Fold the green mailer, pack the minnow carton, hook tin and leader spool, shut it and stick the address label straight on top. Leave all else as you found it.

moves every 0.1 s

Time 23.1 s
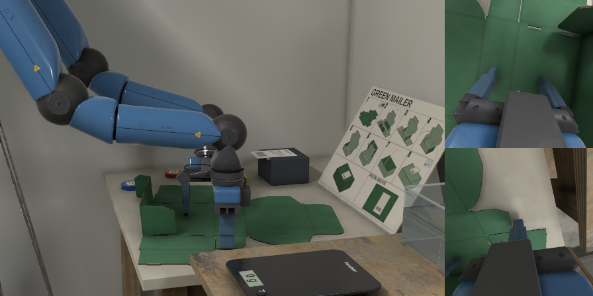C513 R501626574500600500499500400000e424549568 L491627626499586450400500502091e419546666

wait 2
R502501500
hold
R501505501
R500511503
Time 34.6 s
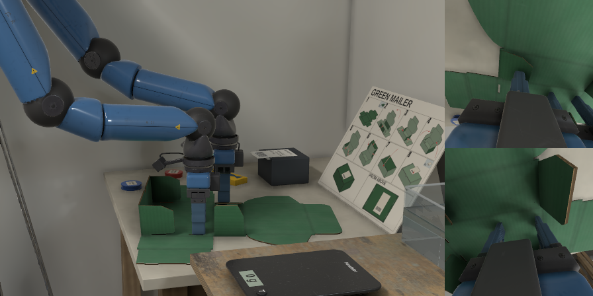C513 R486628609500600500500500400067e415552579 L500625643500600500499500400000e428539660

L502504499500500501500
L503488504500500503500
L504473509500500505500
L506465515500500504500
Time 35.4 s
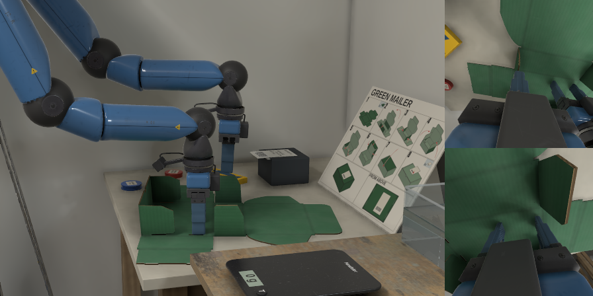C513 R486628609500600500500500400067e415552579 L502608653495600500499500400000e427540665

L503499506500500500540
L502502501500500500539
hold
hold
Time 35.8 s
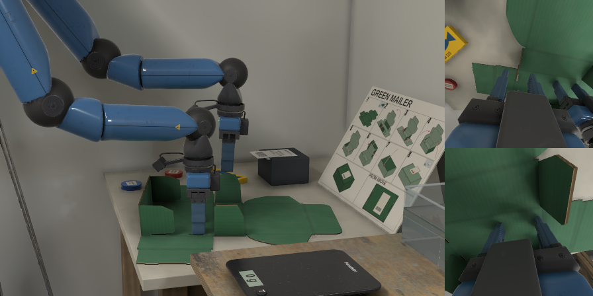C513 R486628609500600500500500400067e415552579 L502607656495600500499500400046e427541666

L503503500
L503514501
L502525501
L501529500
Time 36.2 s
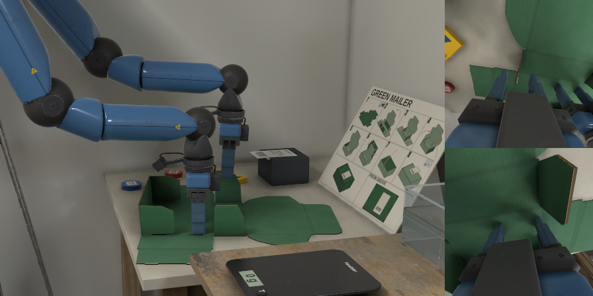C513 R486628609500600500500500400067e415552579 L503612656495600500499500400046e428540665

L502527499500500500460
L502517499500500500460
L502506500500500500460
hold
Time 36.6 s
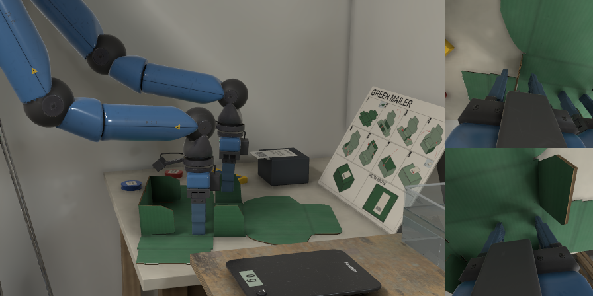C513 R486628609500600500500500400067e415552579 L503619655495600500499500400046e430538665

L502502500500500500460
L502502500500500500472
hold
hold
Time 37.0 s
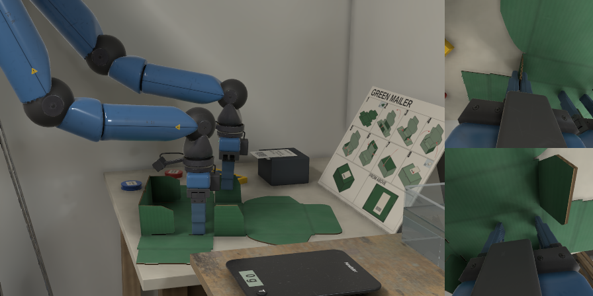C513 R486628609500600500500500400067e415552579 L502619655495600500499500400007e430538665

L502501501500500499500
L500500500500500493500
L497498499500500485500
L494497499500500480500
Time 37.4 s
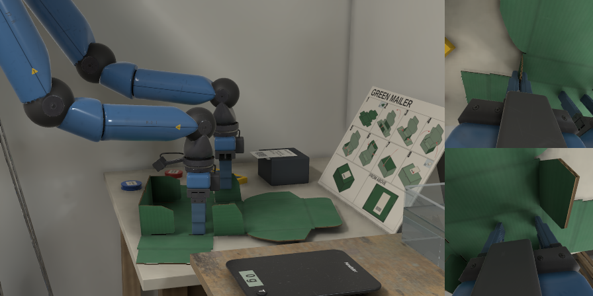C513 R486628609500600500499500400067e415552579 L502619655506600500499500400007e421545666

L493497499500500477500
L492498499500500475500
L491499500500500475500
L490500500501500475500
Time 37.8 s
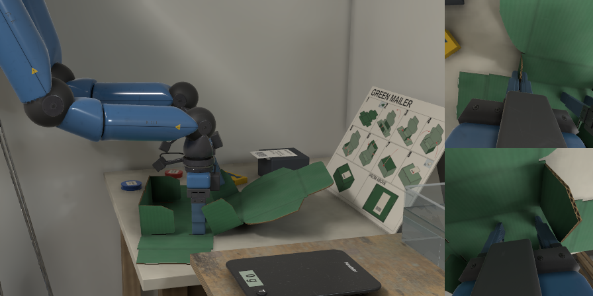C513 R486628609500600500500500400067e415552579 L498617655542591500499500400007e395556669

L490502500501500476500
R498500501500500503480 L492502500500501481500
R496478504500501509500 L496503500500501491500
R500457505500501513500
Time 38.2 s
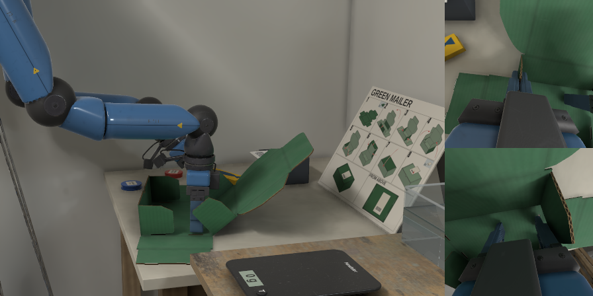C513 R485625610494600500499500400066e416552579 L494616655565576499499500400007e378559671

R508451502500500515500
R517460498500500515500
R528473494500500513500
R535482491500500512500
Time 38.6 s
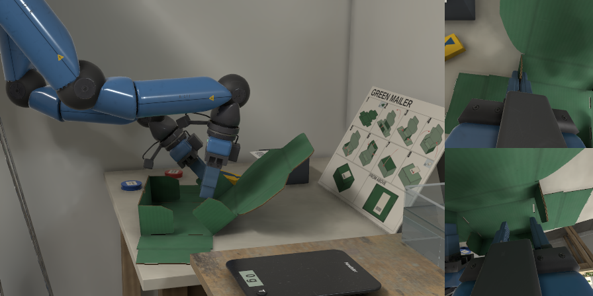C513 R492608609474596501499500400047e433543583 L494616655565576499499500400006e379559671

R526488478500500508500
R510495461
R498504465
R495509485
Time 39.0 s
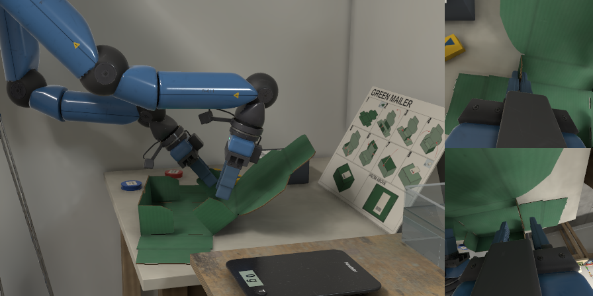C513 R498606597467594501499501400047e441537578 L494616655565576499499500400007e379559671

R493520498
R489532502
R487537503
R488535503500500500460
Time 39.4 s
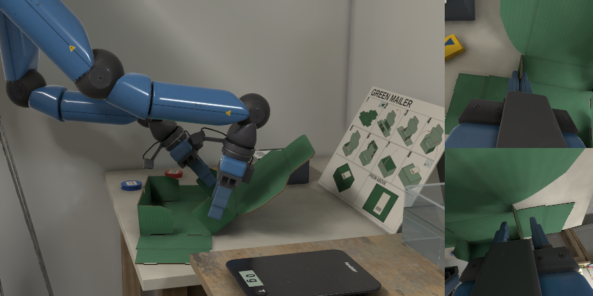C513 R495615596467594501499500400047e439539578 L494616655565576499499500400006e379559671

R492524502500500500460
R497509500500500500460
hold
R500500500500500500464
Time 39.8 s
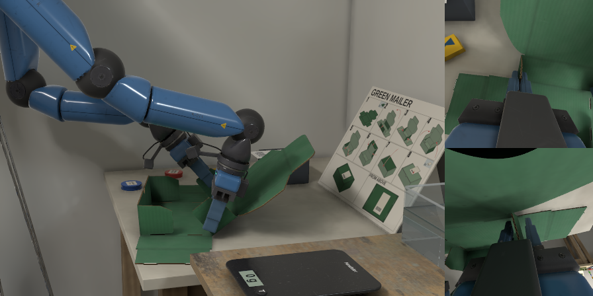C513 R492624597467594501499500400021e439538579 L494616655565576499499500400006e379559671

hold
hold
hold
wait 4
R500500500
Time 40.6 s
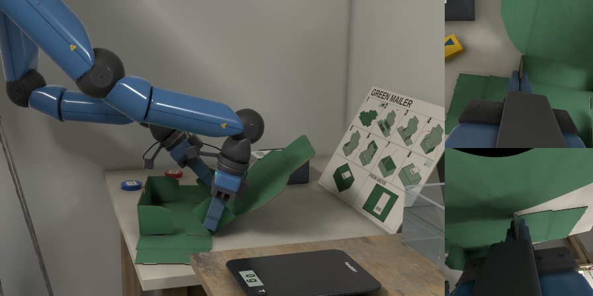C513 R492624597467594501499501400007e439538579 L494616655565576499499500400006e379559671

R499499500
hold
hold
L499504501500500500523
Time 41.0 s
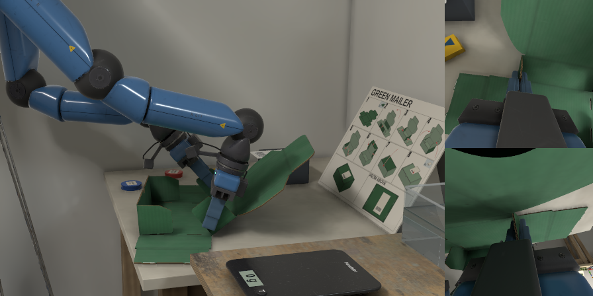C513 R491623597467594501499501400007e439539579 L494616655565576499499500400006e379559671

hold
hold
L500503500
R501500500
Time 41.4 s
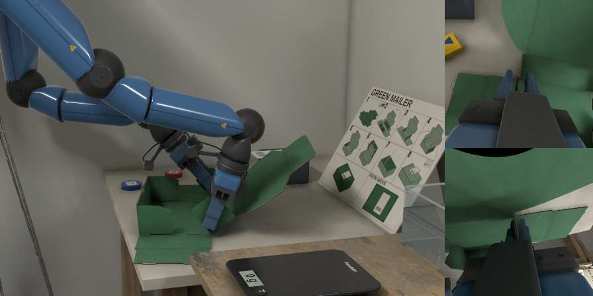C513 R491623597466594501499500400007e439539579 L494617655565576499499500400029e379559671

hold
L499499500
L489488500
L476473500500500500470
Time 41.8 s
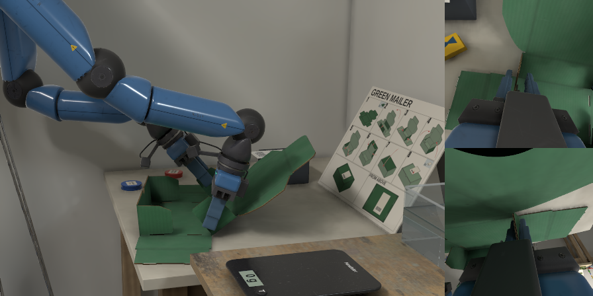C513 R492623597466594501499501400007e439538579 L491613655565576499499500400029e376559672

R499501500500500493500 L475472508500500504500
R498502501500500485500 L482483520500500509500
R496503501500500481500 L487491529500500513500
R496503501500500478500 L491499539500499518500
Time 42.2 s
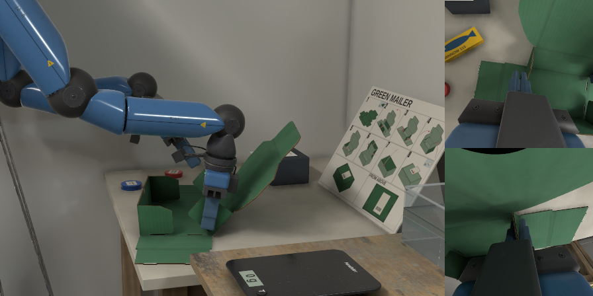C513 R491624598486599500499500400007e426547577 L483606665553585499499500400000e371559672

R496504500500500475500 L496506549500499523500
R496505500500500473500 L502515552500500526500
R497506500500500473500 L506523551500500527500
R497506500500500474500 L508527548500500526500
